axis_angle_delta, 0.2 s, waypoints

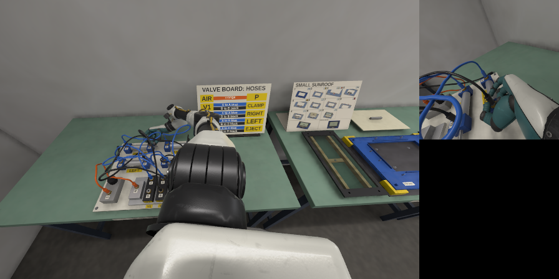R 379 -552 62, 33 82 -47, 93 -37 0, 8, tips 21 32 105, 19 64 108, 6 45 63, -10 43 56, -22 42 51. Base. Head -85 49. Camera -3 -85 679, 6 -65 -76, -100 -9 0

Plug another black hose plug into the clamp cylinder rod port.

position: -0.3 -0.8 0.7; gripper: 1.3; thumb: -0.2 -0.4 0.1; index: -0.1 0.3 -0.1; middle: 0.0 -0.2 0.6; ring: 0.0 -0.1 0.5; little: 0.0 -0.1 0.3
base: 0.0 0.0 0.0
